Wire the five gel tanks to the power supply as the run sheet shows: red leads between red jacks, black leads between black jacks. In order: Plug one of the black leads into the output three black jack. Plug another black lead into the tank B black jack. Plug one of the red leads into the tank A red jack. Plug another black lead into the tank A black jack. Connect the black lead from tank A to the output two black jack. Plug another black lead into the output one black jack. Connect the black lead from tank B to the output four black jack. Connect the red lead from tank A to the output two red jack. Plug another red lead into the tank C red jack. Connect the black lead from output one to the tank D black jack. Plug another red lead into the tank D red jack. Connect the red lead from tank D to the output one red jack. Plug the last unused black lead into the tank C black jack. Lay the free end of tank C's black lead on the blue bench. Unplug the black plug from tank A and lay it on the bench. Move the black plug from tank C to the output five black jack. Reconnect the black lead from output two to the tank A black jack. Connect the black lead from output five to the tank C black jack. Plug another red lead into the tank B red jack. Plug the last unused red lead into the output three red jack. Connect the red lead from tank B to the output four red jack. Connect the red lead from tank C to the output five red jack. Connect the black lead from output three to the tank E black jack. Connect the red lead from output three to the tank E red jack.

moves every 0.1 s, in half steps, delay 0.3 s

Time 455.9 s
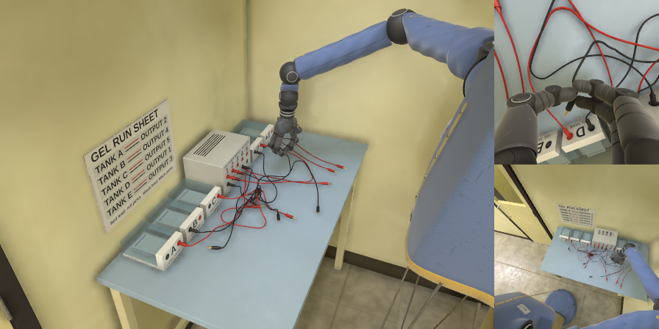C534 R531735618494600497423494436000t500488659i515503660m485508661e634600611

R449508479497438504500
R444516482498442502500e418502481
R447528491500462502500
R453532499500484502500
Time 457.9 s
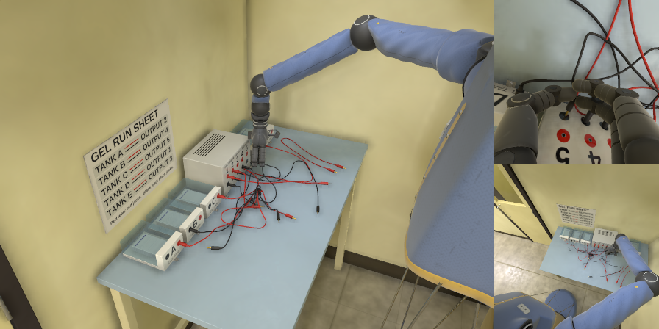C534 R505745613497599490492489401000t500488659i515503661m485508661e602603604

R489496502500514498500t500508495i500494496m500492496
R487496502500518498500t500509494i500493495m500491495
R487496502500518498500t500511493i500492494m500490494
R487496503500514498500t500512492i500491494m500488493
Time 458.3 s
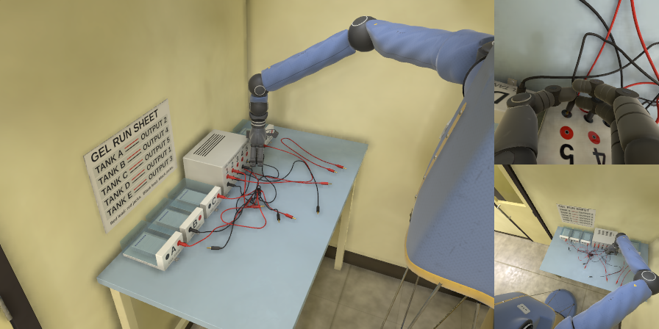C534 R503745615497599490488489401000t500488659i515503661m485509661e600604603

R485494505500506500500t500513491i500490493m500487492
R482494507t500514491i500489493m500486492
R480494506
hold
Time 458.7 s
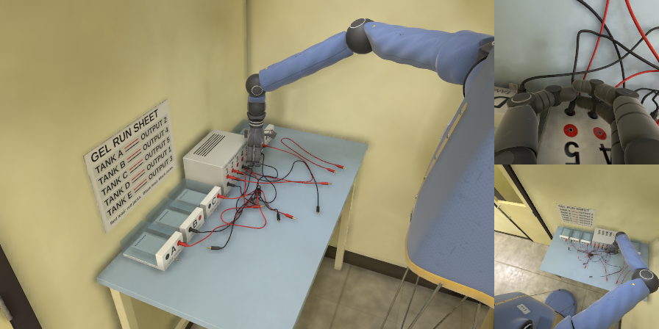C534 R502746615498599489477489403000t500489659i515502661m485509661e598606602

R492494500
R496494497
R501494496
hold
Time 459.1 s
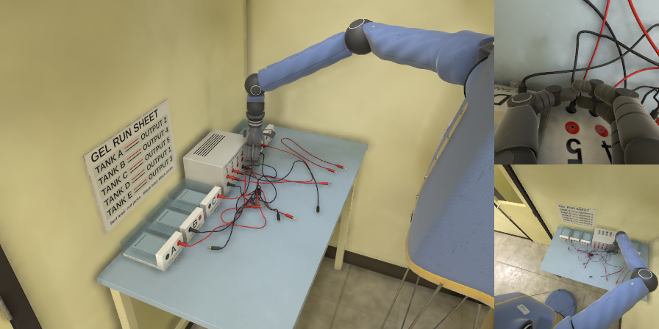C534 R501745615497599489478489403000t500489659i515502661m485510662e596606602

hold
R501494496
hold
hold
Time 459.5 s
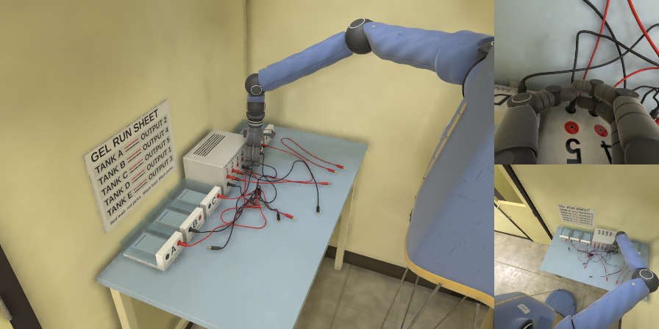C534 R501745615497599489477489403000t500489659i515502661m485509662e597606602

hold
Rt500514490
Rt500509493i500495495m500491494
Rt500500498i500506498m500501497
R502496498t500492500i500515499m500508498
Rt500490501i500516500m500510499
Rt500491500
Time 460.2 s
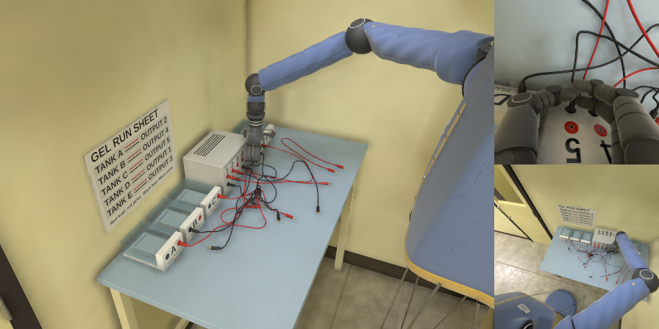C534 R501745615497599489478489403000t500489659i515503661m485509662e598606602

Rt500497500i500505501m500504501
Rt500500499
R501494496
R501474494
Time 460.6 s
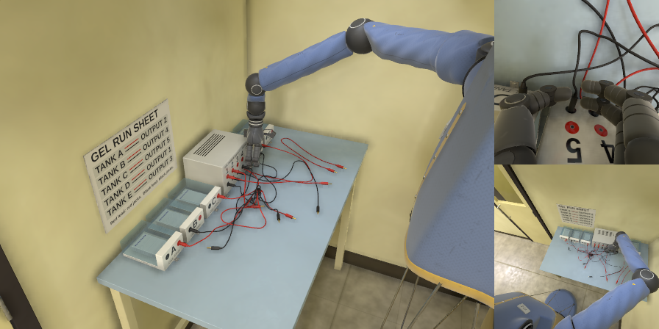C534 R501745615497599489477489403016t500480659i515518660m485518660e598605602

R500450490
R497428473
R492418451500498500500
R482434419500496498500e489470496
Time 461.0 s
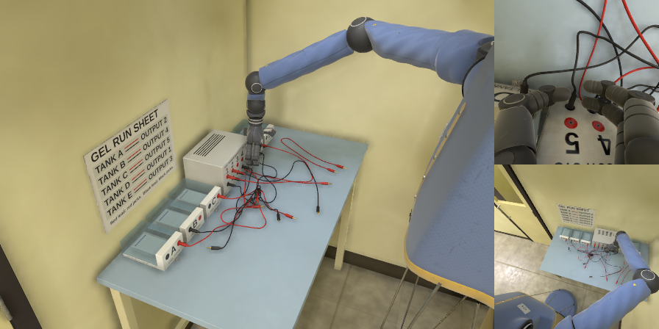C534 R501742615497599490477489403017t500480658i515519660m485519660e599604603

R474460390502496498500e471482490
R468484375502494498500e456498485
R467496373502492498500e451508480
R469500373502492498500e444508476
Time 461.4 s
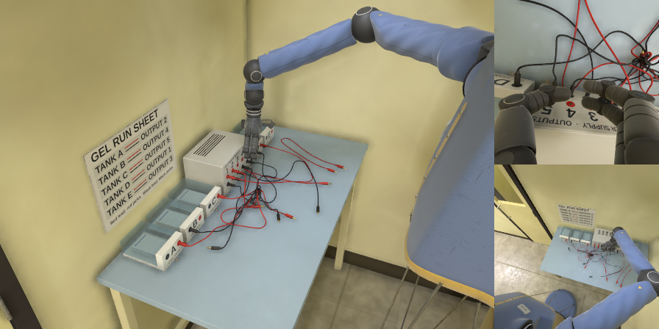C534 R498727602497600491479490403017t500480658i515519660m485519660e601596604

R471500372502492498500
R471500372504490499500
R471500372504490499500
R469500371502490498500e427512458
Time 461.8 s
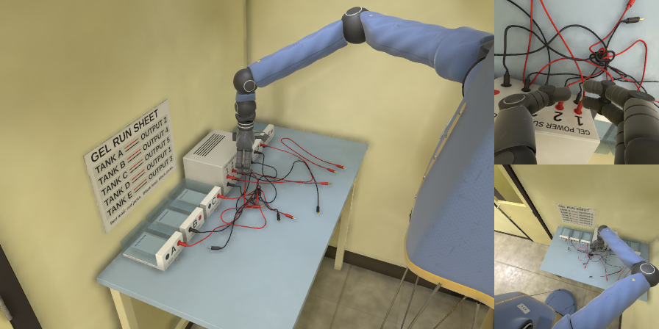C534 R491727574498600493484493401017t500480658i515519660m485519660e591596601

R467502373502490498500e420508451
R467502373504492499500e423510447
R467500375504492501500e422514443
R469502373502492500500e423512439
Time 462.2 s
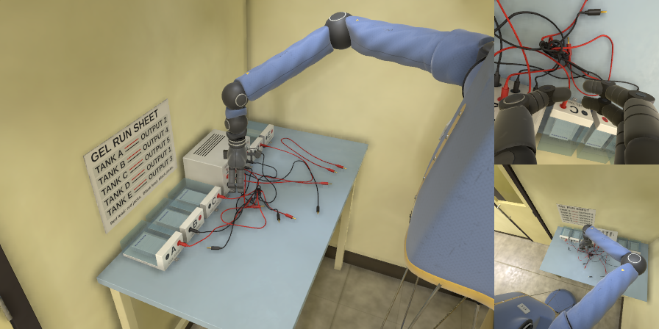C534 R484728546499600496492496400017t500480658i515519660m485519660e576598593

R468502375502494500500e422516433
R470516386502496500500e428524432
R475536401502496500500e438538434
R484554429e459546451
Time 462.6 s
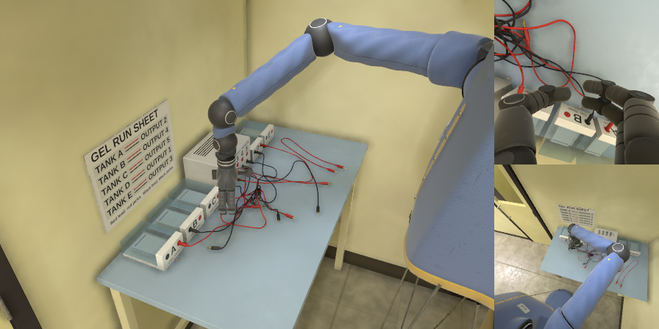C534 R476729518500600499498499400017t500480658i515519660m485519660e558599580

R492562460
R498558481
R500542490
R501522494
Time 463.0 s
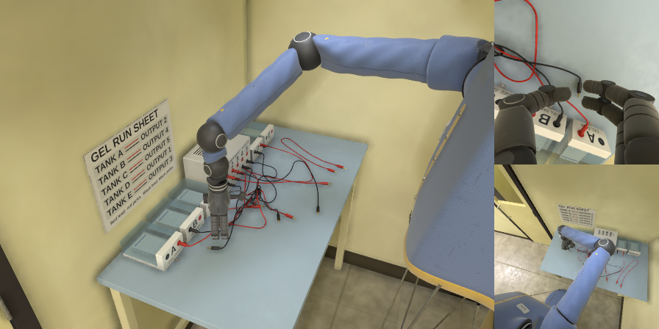C534 R471738499500600500500500400017t500480658i515519660m485519660e545606566

hold
hold
hold
hold
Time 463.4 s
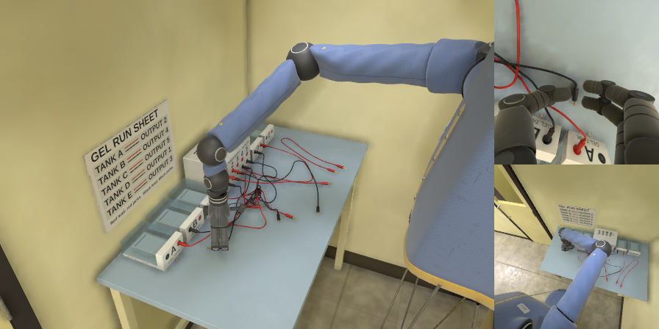C534 R471747497500600500500500400017t500480658i515519660m485519660e543613563

R498518498500502500500
R496536497
R498538498
R500530498
R500516498
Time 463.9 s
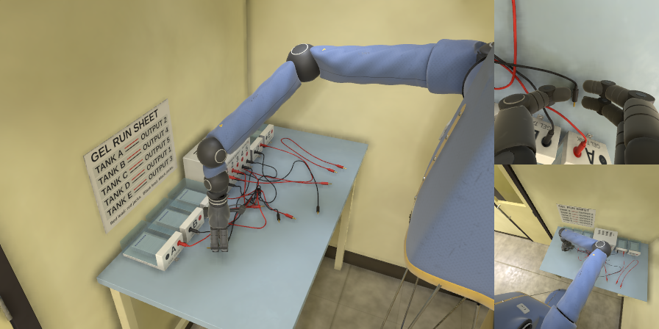C534 R470749497500600500499500400017t500480658i515519660m485519660e543614562

hold
hold
hold
hold
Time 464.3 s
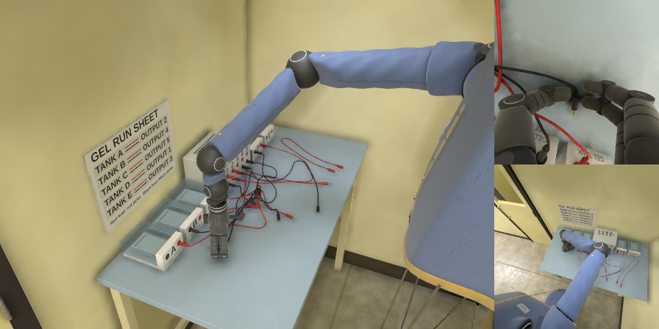C534 R470755497500600500499500400017t500480658i515519660m485519660e543619561

Rt500505500i500495500m500495500
hold
Ri500495500m500495500
Rt500503501i500495500m500495500
Rt500503501i500495500m500495500
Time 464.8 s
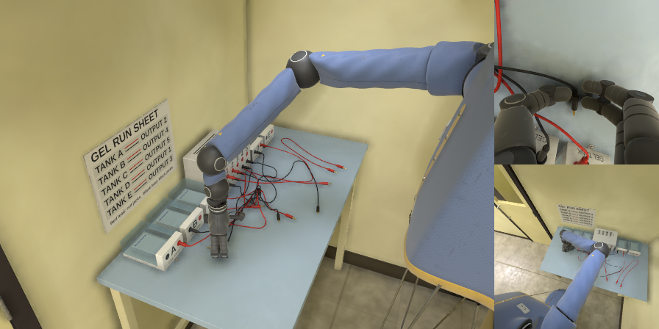C534 R470755497500600500499500400012t500482658i515517660m485517660e543619561

Rt500503500i500495500m500494500
Rt500500499i500498499m500499499
Rt500502498m500498498
Rt500504497i500499498m500497497
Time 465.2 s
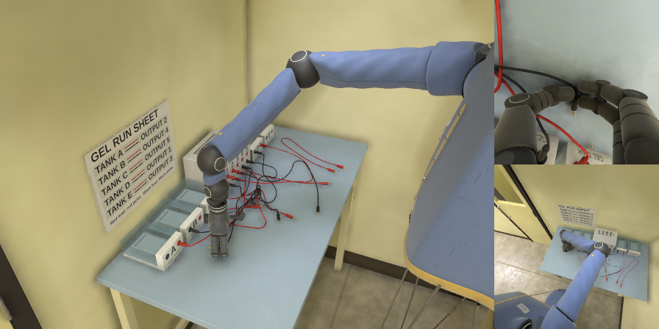C534 R470755497500600500499500400003t500486659i515511660m485512661e543619561

Ri500498499m500496498
R500488498t500502499i500499500m500498500
R501474496i500501501
R500464498e497476504
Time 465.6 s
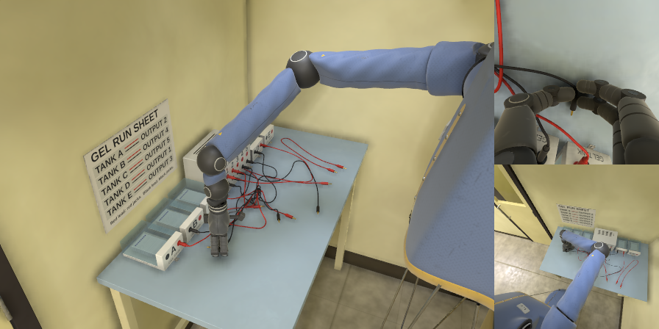C534 R470755497500600500499500400002t500486658i515509659m485511660e543619561

R500456498i500501500m500498499
R500464498
R502484498
R500494498
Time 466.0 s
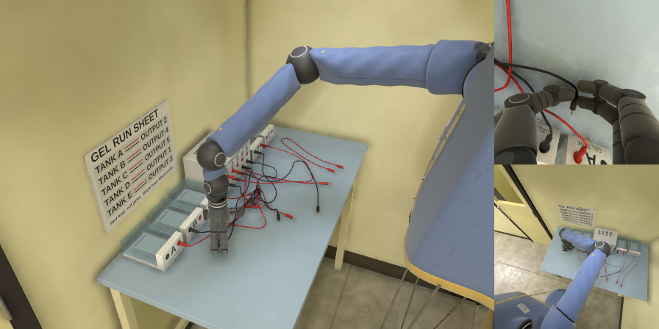C534 R470749497499600500499500400002t500486659i515509659m485512660e543616562

hold
hold
R493490482500480500500t500503498i500499500
R486482467500458500500m500497499
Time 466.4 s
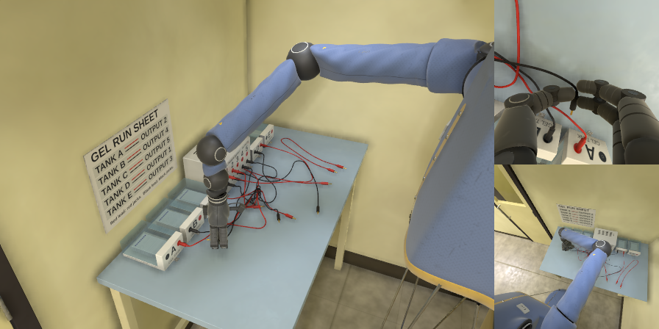C534 R470746497500600500499500400002t500486659i515509659m485511660e543613563

R483480464502446500500t500504497i500498499m500496498
R485484464500442500500t500505497i500498499m500495498
R484488466500440500500t500506497i500497499e468470465
R483488466500442500500t500507496i500497499m500494498
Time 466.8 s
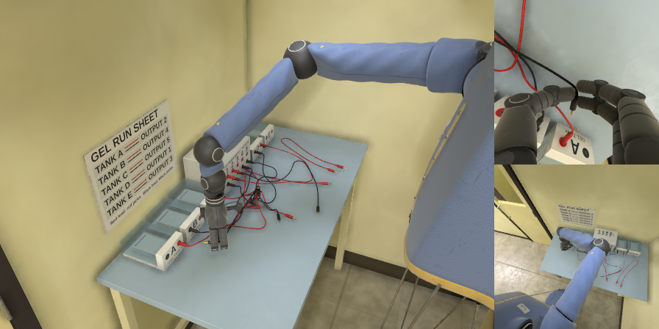C534 R468744493500600500520500402001t500486659i515508659m485511660e540611560

R478490459500454500500t500507496
R475492454500470500500t500509495i500497498m500492496
R473494454500486500500
R470496455t500506497i500499500m500493498
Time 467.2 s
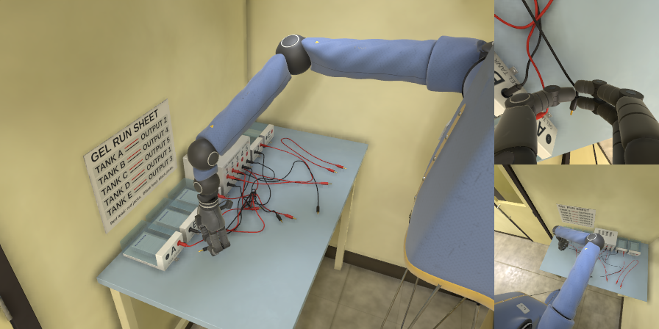C534 R464742486500600500561500420000t500487659i515506658m485511660e534604553

R474498458t500505497m500494498
R481498465t500506496m500493497
R490496478t500508495i500498499
R498496489i500497499m500492496
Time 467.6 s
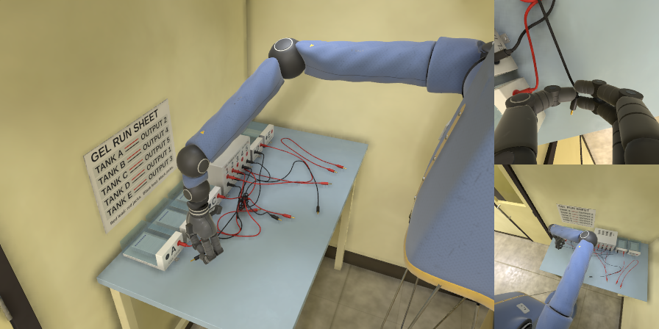C534 R457741477500600500568500427000t500487659i515505658m485511660e528604544

Rt500509494i500497498m500491496
hold
hold
R499498494
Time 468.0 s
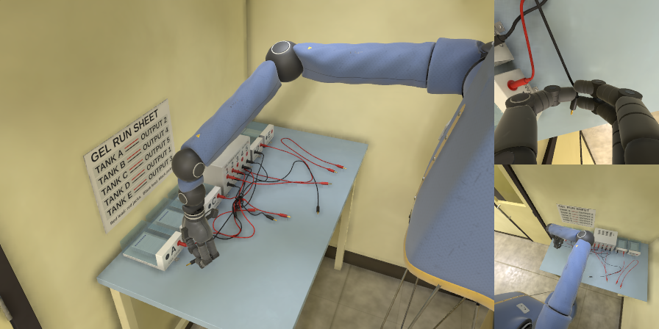C534 R455741473500600500568500427000t500487659i515504658m485511660e526605540

R498498491
R494498489
R495498487
R495498487
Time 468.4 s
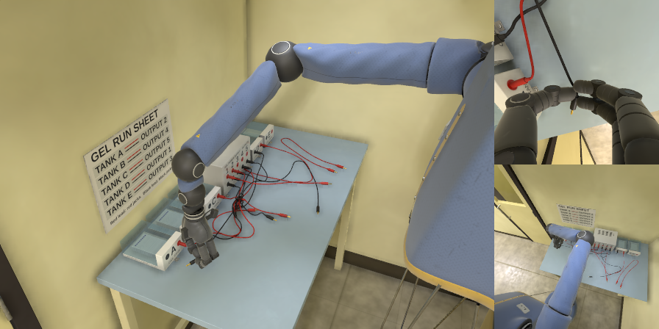C534 R455741473500600500568500427000t500487659i515504658m485511660e525605539

R494498489
R494498489
R495498487
R495498487
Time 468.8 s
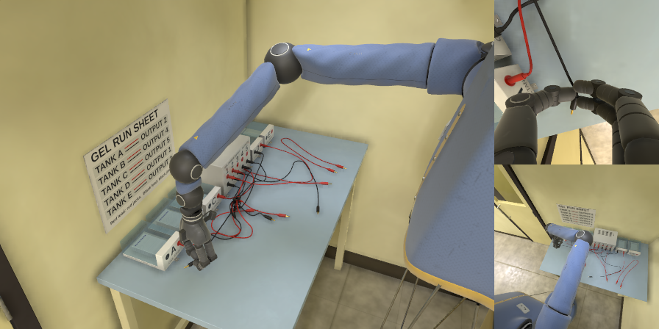C534 R454742471500600500568500427000t500487659i515504658m485511660e524605537

R495498487
R493498484
R493498484
R493498484
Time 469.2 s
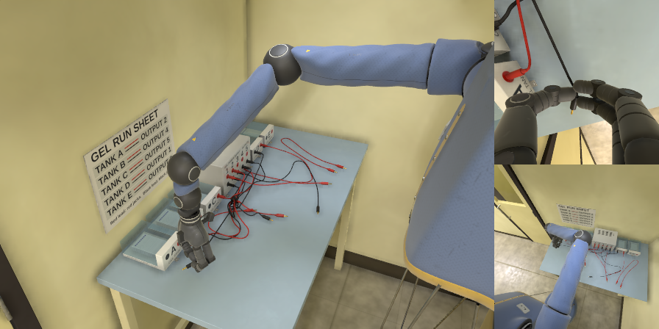C534 R452742470500600500568500427000t500487659i515504658m485511660e524606536

R495498485
R495498485
R493498484
R493498484
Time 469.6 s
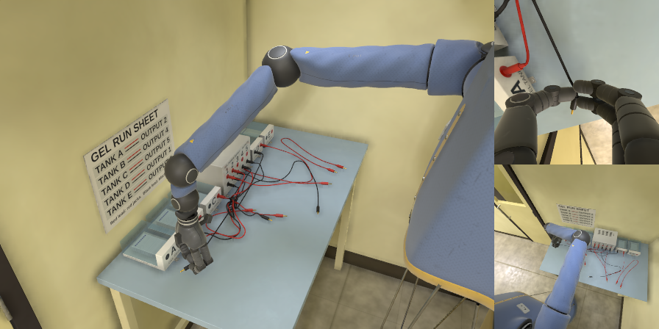C534 R451742468500600500568500427000t500487659i515504657m485510660e523606533

R493498484
R495498485
R497498487
hold
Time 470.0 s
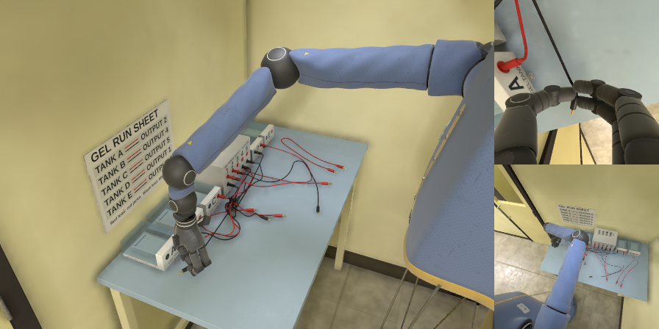C534 R450742466500600500568500427000t500487659i515504657m485510660e522607531

hold
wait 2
R498498487
R497498485
R495496483e491498482
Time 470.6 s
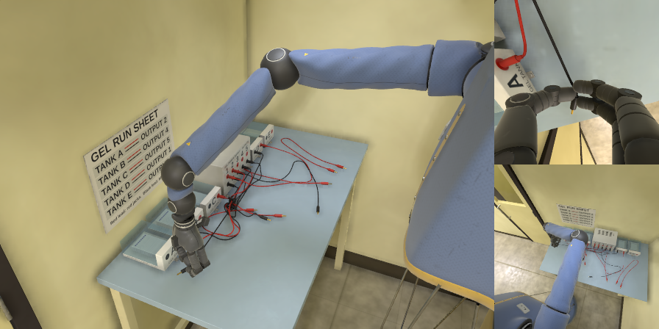C534 R449743466500600500568500427000t500487659i515504657m485510660e521607530

R495496483
R495496485
R495498485
R495498485
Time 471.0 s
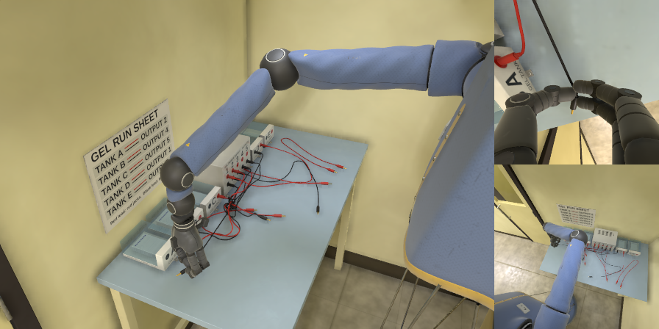C534 R448743465500600500568500427000t500487659i515503657m485510660e521607529

R495498483
R495496483
R495496483
R496496481
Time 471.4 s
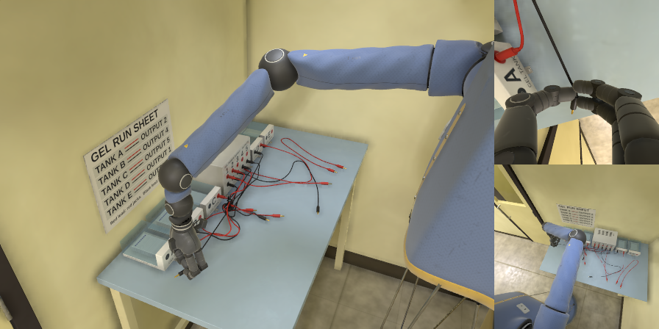C534 R447743463500600500568500427000t500487659i515503657m485510660e520607527

R496498481
hold
hold
R500496490
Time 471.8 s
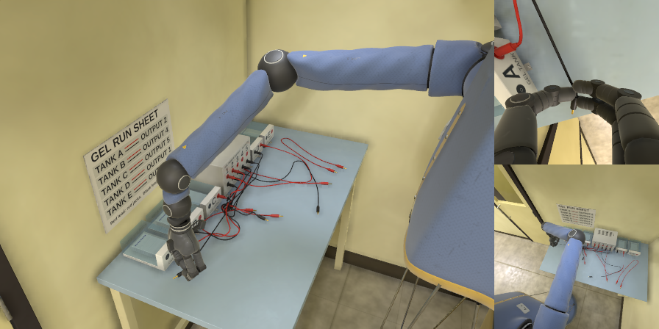C534 R446742462500600500568500427000t500487659i515503657m485510660e519607526

hold
hold
hold
hold
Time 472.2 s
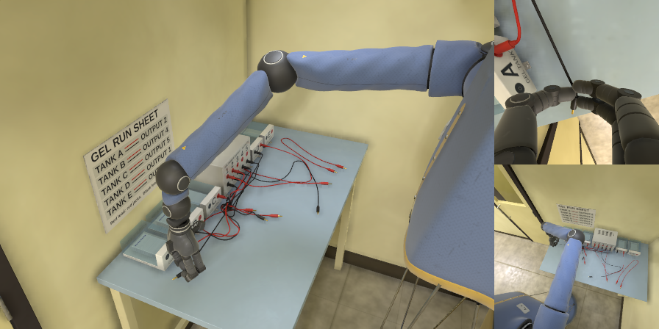C534 R446742461500600500568500427000t500487659i515503657m485510660e519607525

hold
hold
hold
hold
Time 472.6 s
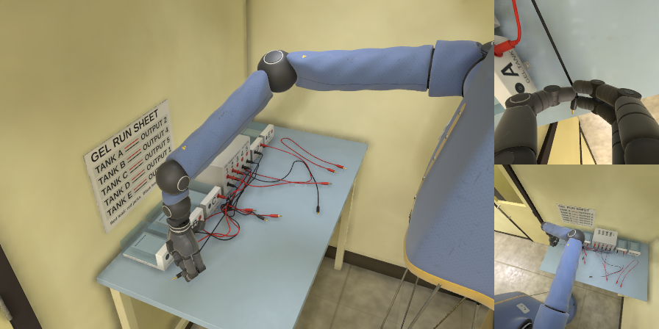C534 R446742461500600500568500427000t500487659i515503657m485510660e519607525

hold
hold
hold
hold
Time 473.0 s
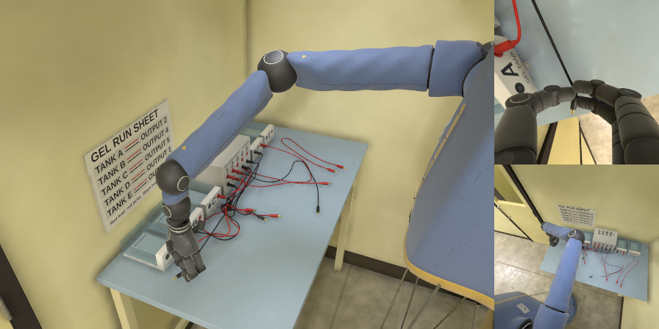C534 R446742461500600500568500427000t500487659i515503657m485510660e519607525

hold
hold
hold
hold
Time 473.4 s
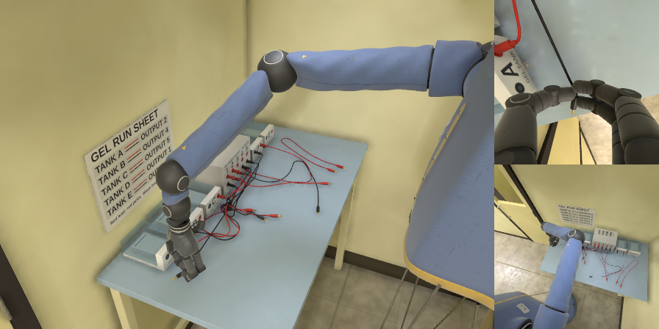C534 R446742461500600500568500427000t500487659i515503657m485510660e519607525

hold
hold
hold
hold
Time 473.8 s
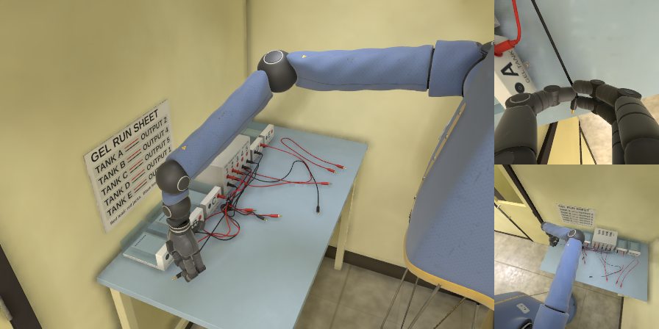C534 R446742461500600500568500427000t500487659i515503657m485510660e519607525

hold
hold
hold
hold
